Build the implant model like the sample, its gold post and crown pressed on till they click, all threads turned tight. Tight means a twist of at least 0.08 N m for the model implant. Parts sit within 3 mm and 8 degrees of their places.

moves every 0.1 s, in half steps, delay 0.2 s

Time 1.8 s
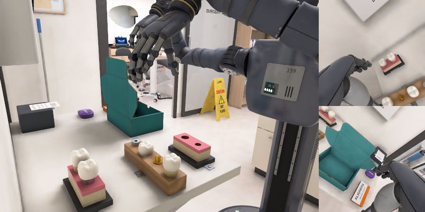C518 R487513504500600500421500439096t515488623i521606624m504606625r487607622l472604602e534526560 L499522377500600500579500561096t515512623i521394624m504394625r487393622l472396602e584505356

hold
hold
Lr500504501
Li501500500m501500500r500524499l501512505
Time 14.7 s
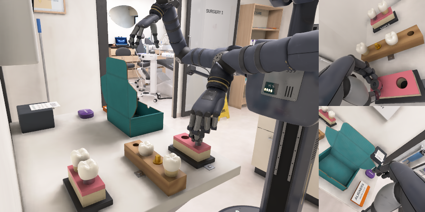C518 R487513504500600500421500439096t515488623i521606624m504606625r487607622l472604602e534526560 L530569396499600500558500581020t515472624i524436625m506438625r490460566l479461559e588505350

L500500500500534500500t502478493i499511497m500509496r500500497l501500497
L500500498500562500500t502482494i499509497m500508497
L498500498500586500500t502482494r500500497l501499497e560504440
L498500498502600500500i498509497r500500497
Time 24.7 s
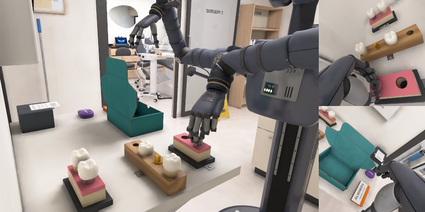C518 R487513504500600500421500439096t515488623i521606624m504606625r487607622l472604602e534526560 L530570396499600500558500581021t515472624i524436625m506435625r490460566l479461559e588503351

Lt501495499i499503499m500501500
Lt501486496i499507498m500503498r500499498l500500498
L500500500500502500500t502483495i498509497m499504497r500500497
L500500500500520500500m499505498l501500497
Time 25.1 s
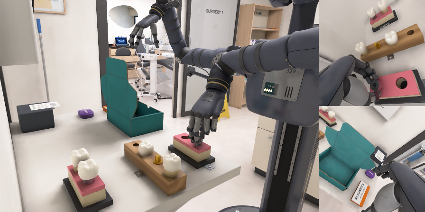C518 R487513504500600500421500439096t515488623i521606624m504606625r487607622l472604602e534526560 L530570396500600500558500581019t515472624i524437625m506438625r490460566l479461559e588503351

L500500498500542500500t502484495i498510497r500500497e528494471
L500500498500570500500r500500497l501499498
L500500498500592500500l500500498e562506438
L500500498502602500500t502482495i499512497m500505498r500500497l500500498
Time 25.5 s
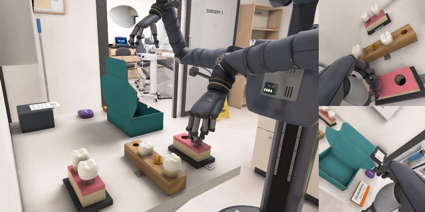C518 R487513504500600500421500439096t515488623i521606624m504606625r487607622l472604602e534526560 L530570396500600500574500567016t515470624i523437625m506440624r490460562l479461556e593502345

L500500500502604500500t502480493i498513496m500507497l500500498e567518443
L500500500502594502500t502479493r500499497l500499498e554504463
L500500500502582502500l500499498
L500500500500576500500i498514495r500499498l500499498
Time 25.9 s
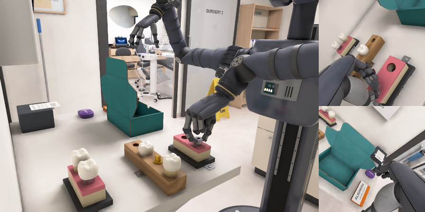C518 R488513504500600500421500439096t515488623i521606624m504606625r487607622l472604602e534526560 L530570396501600500600499499015t514469624i524437626m506440624r490460559l479460554e606505334

L500500500500574500500
L500500500502574500500e502534490
L500500500502574500500r500499499l500499499
L500500500500578500500e479552502
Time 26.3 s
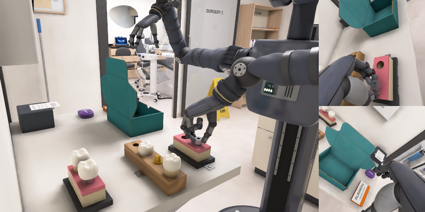C518 R487513504500600500421500439096t515488623i521606624m504606625r487607622l472604602e535526560 L530571396500600500584500445015t514469624i524438625m506440624r490459557l478459552e609510331

L502500500500584500500
L502500500500592502500r499499499
L502500500500600502500e440536540
L502500500500604500500
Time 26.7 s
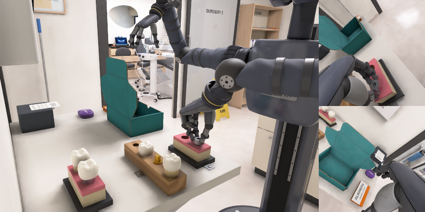C518 R487513504500600500421500439096t515488623i521606624m504606625r487607622l472604602e535526560 L530571396500600500539500408015t513469624i524438625m506439624r490458556l478458551e603522333

L502500500498604500500
L502500500498590502500e436504561
L504500501500570500500t504482494i498512496m500506497r500499500
L504500499500542500500t502492498i499505499m500503499
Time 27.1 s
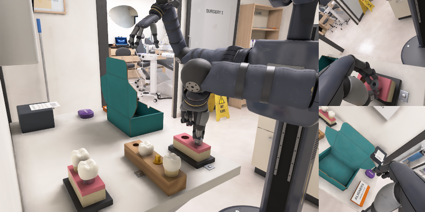C518 R487513504500600500421500439096t515488623i521606624m504606625r487607622l472604602e534526560 L530571397500600500473500404015t513469624i524438625m506439624r489458556l478458551e591525343

L502500498498520500500t500501500i500499500m500499500r500501500
Lt500501500i500498500m500498500r500501500
L502500498498496500500t500502500i500497500m500497500
L502500498500480500500t500503500i500496500m500496500
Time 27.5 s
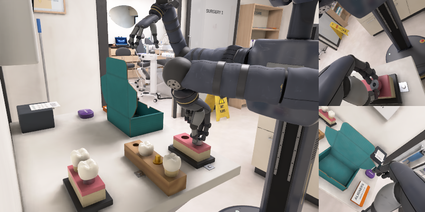C518 R487513504500600500421500439096t515488623i521606624m504606625r487607622l472604602e535526560 L530571397500600500441500419018t513471624i524437626m506439624r490458556l478458551e584525350

L500500498500462500500t501505500i500495500m500494501r500501502l500501501e528496471
L500500500500436502500t502504500r500501506l501502505
L500498500500412502500t502502500r500501506l500501504e562494438
L502500498502398500500m501498500l501502504
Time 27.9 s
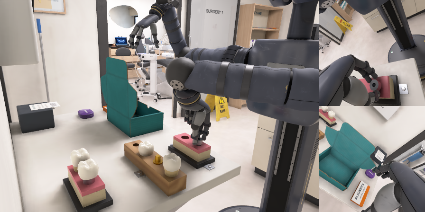C518 R487513504500600500421500439096t515488623i521606624m504606625r487607622l472604602e535526560 L530571397500600500459500409027t513475624i524432626m506433625r490459557l478459551e590525344

L500500498502394500500r500500502l501501504e576470443
L500500498502400500500r500500502l501501504
L500498500500410500500r500500502l500500502e549438475
L500496502500418500500r500500502l500500502e534424490
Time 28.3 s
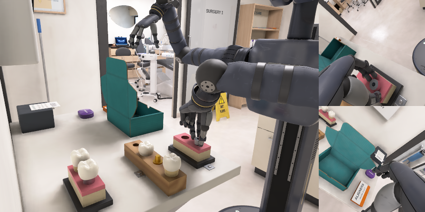C518 R488513504500600500421500439096t515488623i521606624m504606625r487607622l472604602e534527559 L530571396500600500531500405030t515476624i524431626m507431625r490459563l479461557e604519333

L502498500502426502500r500500502
L502500500502432502500e514424515
L500500500500434500500
L500500500500434498500e494472513
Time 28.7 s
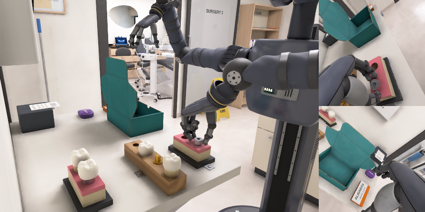C518 R488513504500600500421500439096t515488623i521606624m504606625r487607622l472604602e535526560 L530571396499600500579500438030t515476624i524431626m507431625r490459565l478461560e610503333

L500500500500430498500e486526497
L500500498502426500500e477532502
L498500498500414500500
L498498500500402500500
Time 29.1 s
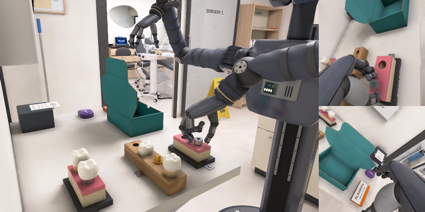C518 R487513504500600500421500439096t515488623i521606624m504606625r487607622l472604602e534526560 L530571396501600500599499484030t515476624i524431626m507431625r490459566l478461560e607503335

L499498504500396500500
L500500502498398500500e431486566
L502502500498416500500
L502500498498440500500t500497500i500505500m500504500
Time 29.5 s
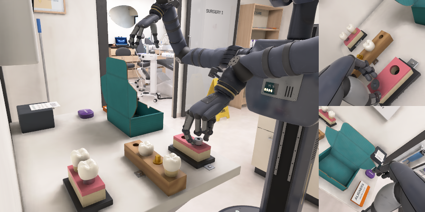C518 R487513504500600500421500439096t515488623i521606624m504606625r487607622l472604602e535526560 L530571396500600501585500553030t515476624i524431626m507431625r490459566l478461560e594501346

L502500498500466498500t500490500i500506500m500509500
L500500500500486498500m500504500
Lt500496500i500506500m500505500
Lt501497499i499503499m500501499
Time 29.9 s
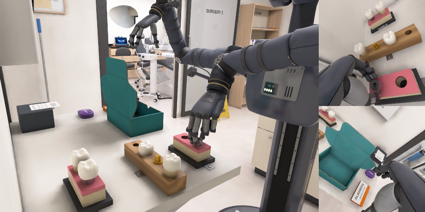C518 R487513504500600500421500439096t515488623i521606624m504606625r487607622l472604602e534526560 L530571396500600500559500581021t515471624i524436626m507436625r490459566l478461560e588501352

L498500498500500500500t502489496i499506498m499505498r500500498l500500498
Lt503480493i498509496m499508496r500500497l501500497
L500500500500502500500i499508497m499507497
L500500500500522500500t503480493i498509497r500500497l501499497
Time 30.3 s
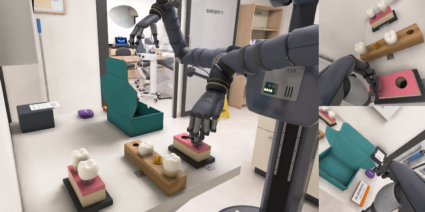C518 R487513504500600500421500439096t515488623i521606624m504606625r487607622l472604602e534526560 L530571396500600500558500581018t514471624i524438625m506439624r490459565l478461560e588501352

L498500498500546500500t503479493i498510497m500506498r500500497e527494473
L498502498500572500500l501500498
L498502498500594500500r500499497l500500498
L500502500502604500500l500500498e571516434
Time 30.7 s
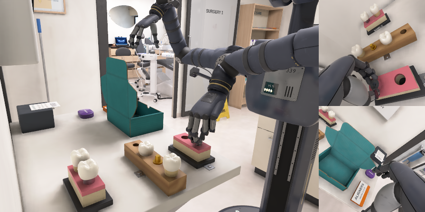C518 R488513504500600500421500439096t515488623i521606624m504606625r487607622l472604602e534526560 L530571396500600500576500566015t514469624i523438625m506440624r490459561l479460555e594501346

L500502500502604500500
L500500500500594500500t502480493m500506497r500499497l500499498e552504463
L500502500502582500500e537500476
L500502500502576502500
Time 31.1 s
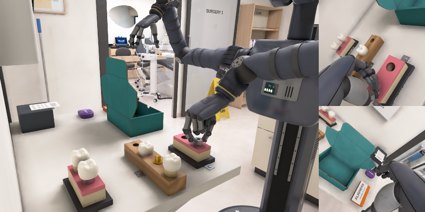C518 R488513504500600500421500439096t515488623i521606624m504606625r487607622l472604602e534526560 L530571396501600500600499497015t515469624i523437625m506440624r490459559l479460553e606503335

L500500502502572502500i499511496r500499499l500499499
L500500502500570500500e501560484
L500500502500572500500
L500500500500578500500
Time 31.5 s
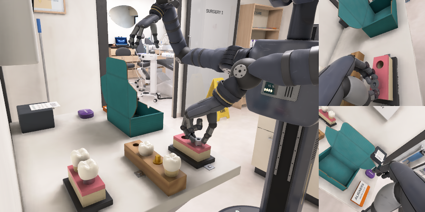C518 R488513504500600500421500439096t515488623i521606624m504606625r487607622l472604602e534526560 L530571396500600500587500450015t514469624i524437625m506439624r490458556l478459552e610506332

L502500500500584500500
L502500502500592500500
L502502502500600500500
L502500500500604502500e431522552
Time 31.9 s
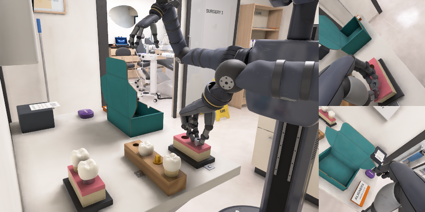C518 R487513504500600500421500439096t515488623i521606624m504606625r487607622l472604602e534526560 L530571396500600500539500408015t513468623i524437625m506439624r490457556l478458551e602523334

L504500501500604502500
L504500501498590500500
L504500501498570500500t504483494i498510497e450494552
L504500501498544500500t502492498i499504499m500503499
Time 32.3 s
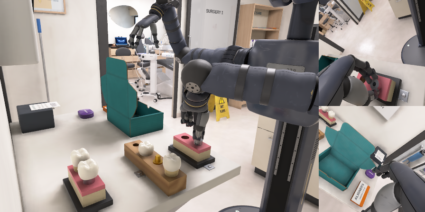C518 R487513504500600500421500439096t515488623i521606624m504606625r487607622l472604602e535526560 L530571397499600501465501406015t513468623i524438625m506439624r490457556l478458551e588527346

L504500499498520500500t500500499i500499500m500499500
L502500498498504500500t500501500i500498500m500498500
L502500498498496502500t500502500i500496500m500496500
L502500498498480502500t500502500i500495500m500495500
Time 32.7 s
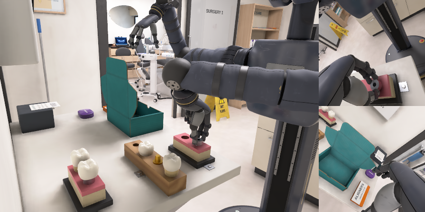C518 R487513504500600500421500439096t515488623i521606624m504606625r487607622l472604602e534526560 L530571397500600501441501419018t513471624i524437625m506439624r490457556l478458551e584526350

L500500498500460500500t500502500
L500500498500436500500t500502500e546498451
L501500496500412500500
L501500496500398500500t501501500r500501501l500501501e575486435
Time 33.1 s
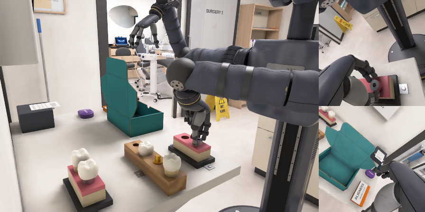C518 R487513504500600500421500439096t515488623i521606624m504606625r487607622l472604602e534526560 L530571397500600500459500409025t513473624i524432625m506434624r490457556l478458551e590526344

L500500498500396500500m500498501r500502504l500501504
L500498500502402502500t502501500i500499500r500501504l500501503
L500498502502410502500m500498501r500501507l501501505e552442471
L500498500502416500500t501501501l501501504
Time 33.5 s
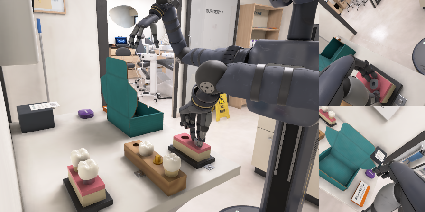C518 R488513504500600500421500439096t515488623i521606624m504606625r487607622l472604602e534526560 L530572396501600499531499405027t513474624i524432625m506433624r490459558l478459553e604522333

L502498500502424500500r500501505l501501504
L502498500500430500500e510430510
L500500500500432500500e500456510
L500500500500428500500l500500501e491502504
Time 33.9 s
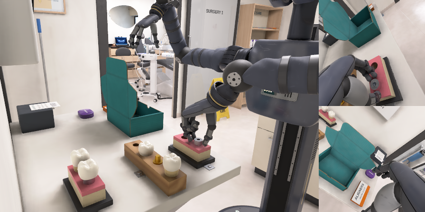C518 R488513504500600500421500439096t515488623i521606624m504606625r487607622l472604602e534526560 L530571396500600500579500439030t515476625i524431625m506431625r490460565l479461558e609507332

L500500500502424500500e482542501
L498498498502416500500
L500500500500406500500
L500498502498398500500
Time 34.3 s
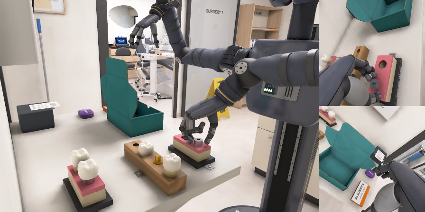C518 R488513504500600500421500439096t515488623i521606624m504606625r487607622l472604602e534526560 L530571396500600501599500489030t515476625i524431625m506431625r490460566l479461559e606510333

L498498502498396500500
L498500500500404500500
L502502498500424498500e447496553
L502500498498450498500t500494499i499506500m500504500
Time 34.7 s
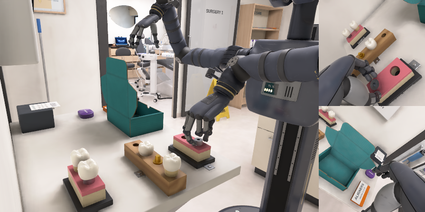C518 R487513504500600500421500439096t515488623i521606624m504606625r487607622l472604602e534526560 L530571396499600500581500558030t515476625i524431625m506431625r490460566l479461560e592509344

L500498498498474500500i499509500
L500500500500490500500t500494500i500504500m500504500
Lt500501500i500504500m500504500
Li500499500m500504500
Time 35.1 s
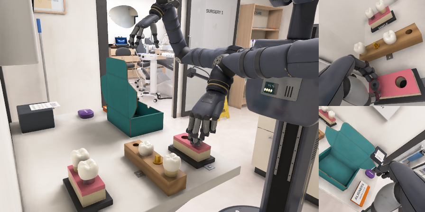C518 R487513504500600500421500439096t515488623i521606624m504606625r487607622l472604602e535526560 L530571396499600500558500581021t514472624i523437625m506435625r490460566l479461560e587509349

Lt501499500m500502500
Lt501490498i499503499m500502499l500500499
L502500500500510500500t502481495i499508498m500505497r500500497l500500497
L500500500500530500500t502479494i499509498m500506497l501500497
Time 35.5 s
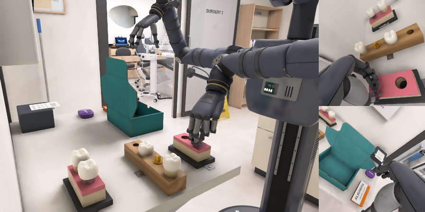C518 R487513504500600500421500439096t515488623i521606624m504606625r487607622l472604602e535526560 L530571396500600500558500581020t514473624i524437625m506438625r490460566l479461560e587509349

L498500498500556500500i499509497r500500497
L498500498500582500500t503480493i498511496m499507497r500500497l501499498e555502447
L498502498500600500500t503478492m499508497l501499498
L500500500500606500500r500500497l500500498e572512440
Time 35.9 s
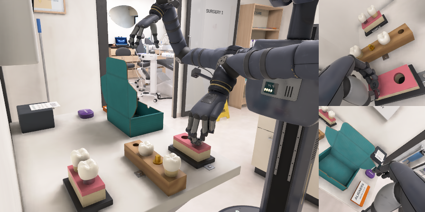C518 R488513504500600500421500439096t515488623i521606624m504606625r487607622l472604602e535526560 L530571396500600500580500561016t514469624i524438625m507439624r490460563l479461557e594509342

L500500500502600502500i499511496r500500497l500500498
L500500500502590502500t503479493i499512496l500500498e551502467
L500500500502582500500
L500500500500578500500r499499498l500499498
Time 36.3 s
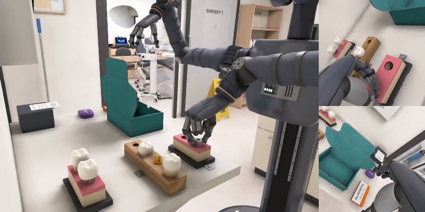C518 R487513504500600500421500439096t515488623i521606624m504606625r487607622l472604602e535526560 L530572396500600500600500491015t514469624i524437625m506440624r491460559l479460554e607511332

L500500502500576500500
L500500500502576500500e496528497
L500500500502580500500r500499499l500499499
L502500502500582502500
